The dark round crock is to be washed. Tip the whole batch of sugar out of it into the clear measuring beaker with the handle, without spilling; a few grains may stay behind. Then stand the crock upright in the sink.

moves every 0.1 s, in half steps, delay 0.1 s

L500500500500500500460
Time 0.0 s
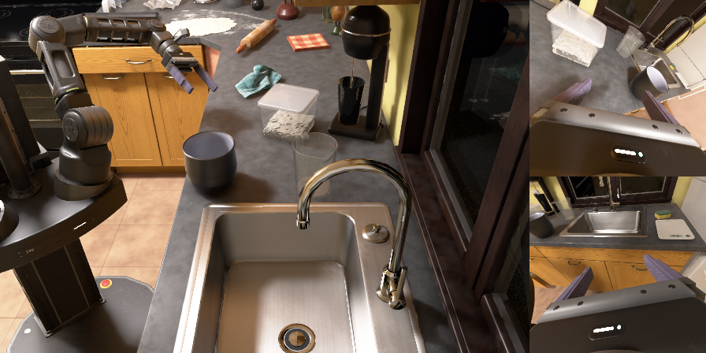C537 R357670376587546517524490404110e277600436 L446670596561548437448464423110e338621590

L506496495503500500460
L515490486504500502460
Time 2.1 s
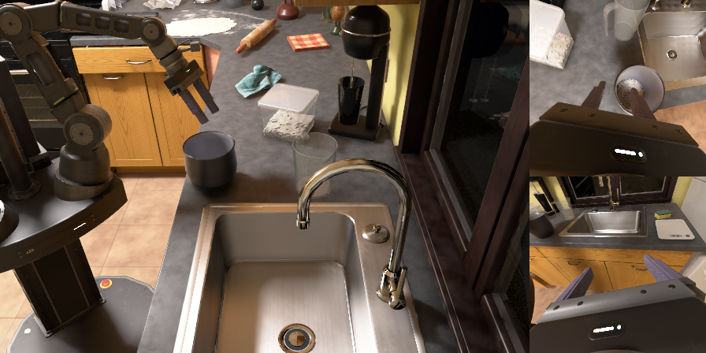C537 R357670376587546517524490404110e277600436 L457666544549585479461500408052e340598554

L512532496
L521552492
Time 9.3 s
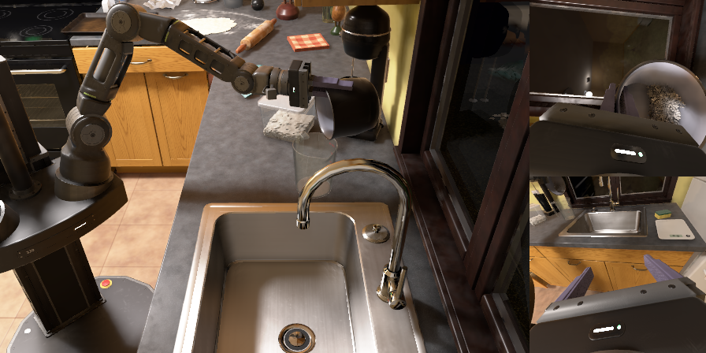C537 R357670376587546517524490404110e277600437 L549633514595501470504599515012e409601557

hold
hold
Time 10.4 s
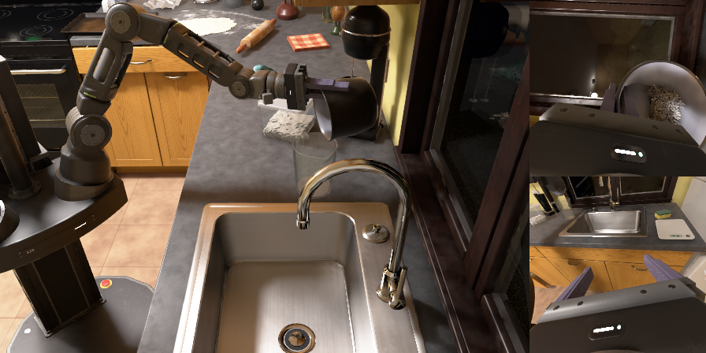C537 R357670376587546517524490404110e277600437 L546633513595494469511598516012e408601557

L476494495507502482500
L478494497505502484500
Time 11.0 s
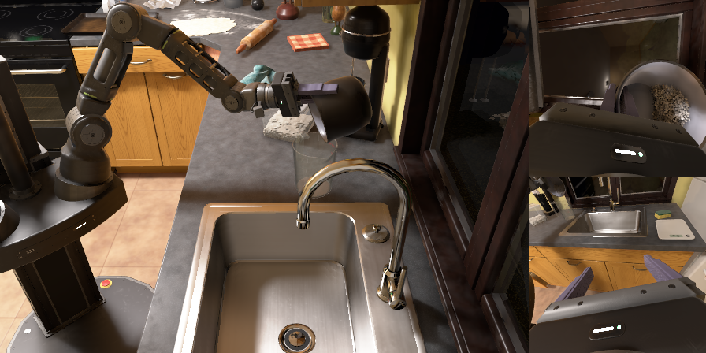C537 R357670376587546517524490404110e277600437 L540633512593480468527594521012e409602558

L484492499503500488500
L485492496503500488500
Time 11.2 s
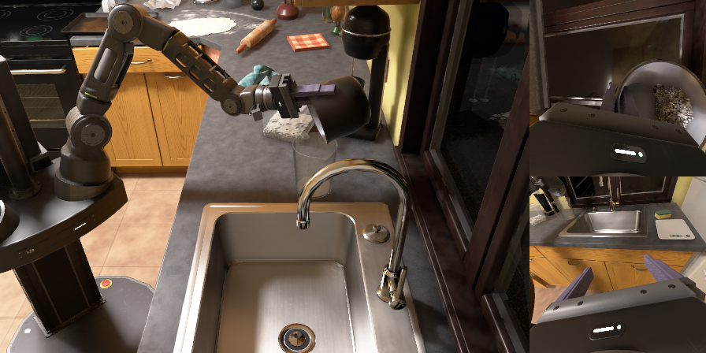C537 R357670376587546517524490404110e277600437 L539633512592478468530593521012e409602558

L485492496503502488500
L483492498505502486500
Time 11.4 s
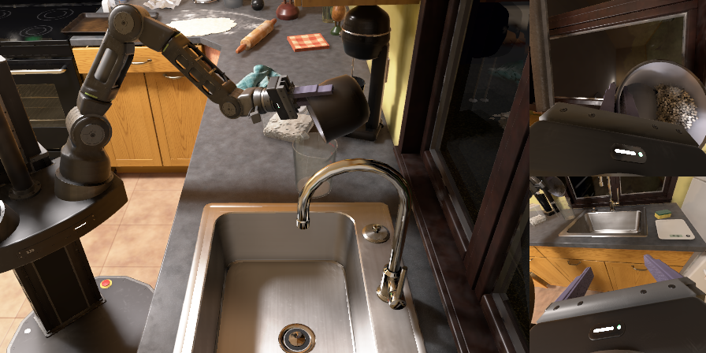C537 R357670376587546517524490404110e277600437 L537633511591475468533592522012e410602558

L483494498505500486500
L485494496503500488500
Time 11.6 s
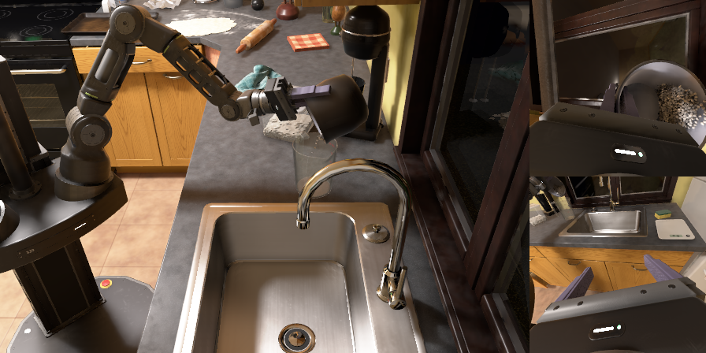C537 R357670376587546517524490404110e277600437 L536633511590471466537590523012e410603559

L485494496503502488500
L485494496503502488500
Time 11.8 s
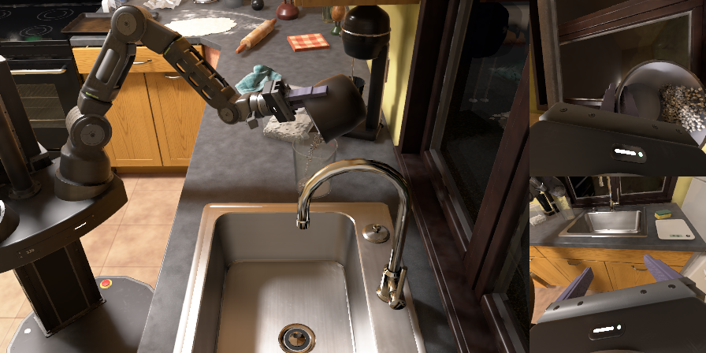C537 R357670376587546517524490404110e277600437 L534633511589468467540588524012e411603559

L483494498505500486500
L483494498505500486500
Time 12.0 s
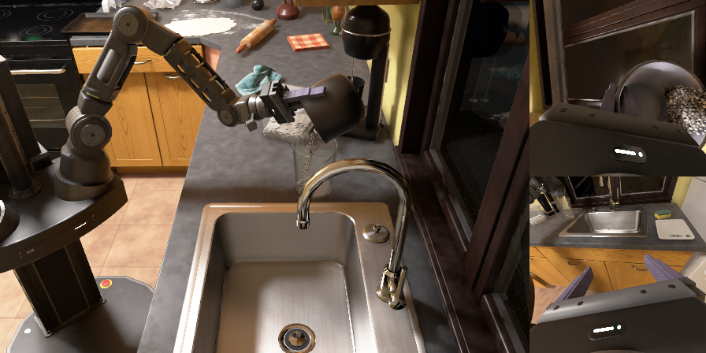C537 R357670376587546517524490404110e277600437 L533633510587465466544587524012e412604559

L485496496503502488500
L488496497504502489500
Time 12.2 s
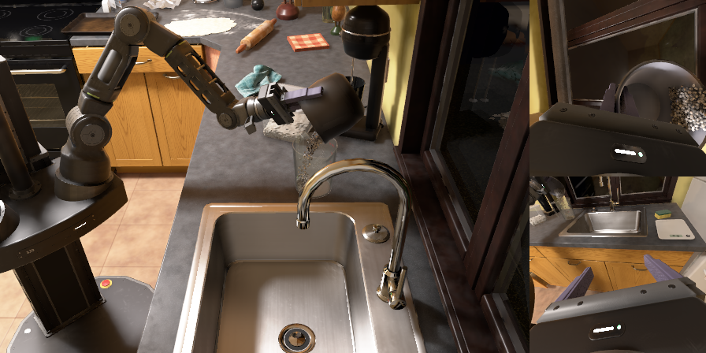C537 R357670376587546517524490404110e277600437 L531633510586462465547584526012e413604560

L492494499504500492500
L493494500502500493500
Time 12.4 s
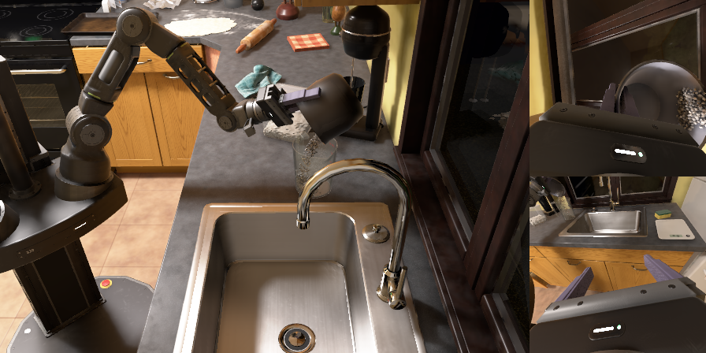C537 R357670376587546517524490404110e277600437 L530633510584460464550582526012e414605560

hold
hold
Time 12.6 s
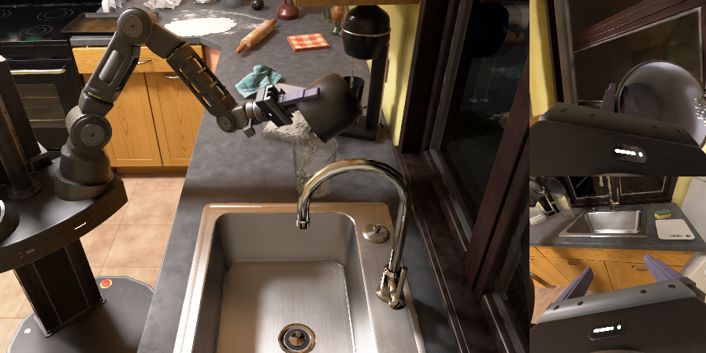C537 R357670376587546517524490404110e277600437 L529633509584459464551582526012e414606560

hold
hold
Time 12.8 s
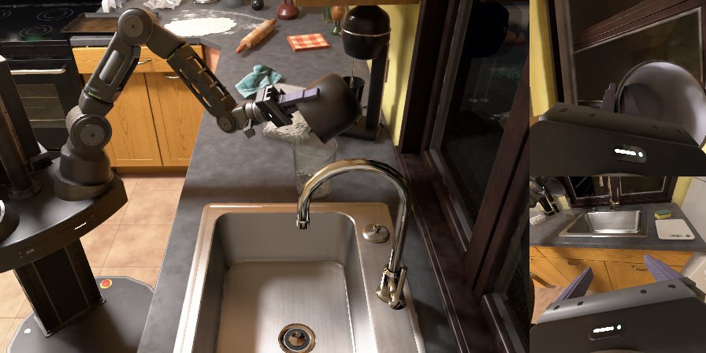C537 R357670376587546517524490404110e277600437 L529633510584459464552582526012e414606560

L497492500502500496500
L494490499
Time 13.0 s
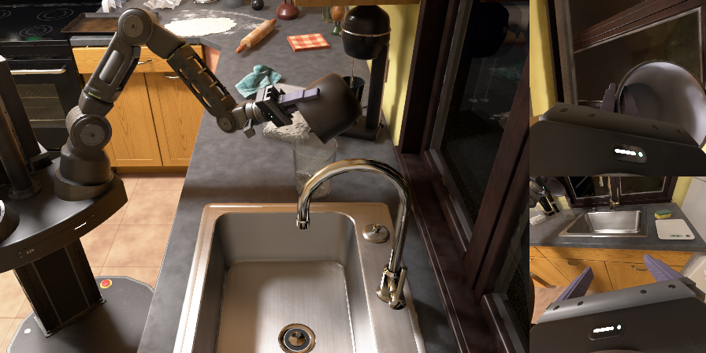C537 R357670376587546517524490404110e277600437 L529633510584459464551582526012e414606560

hold
hold
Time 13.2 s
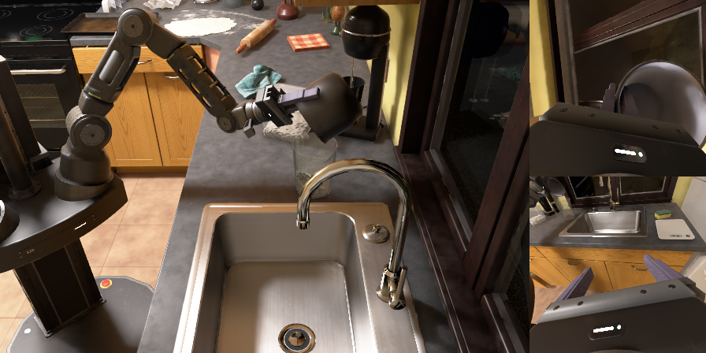C537 R357670376587546517524490404110e277600437 L529633509584459464552581527012e414605560

hold
hold
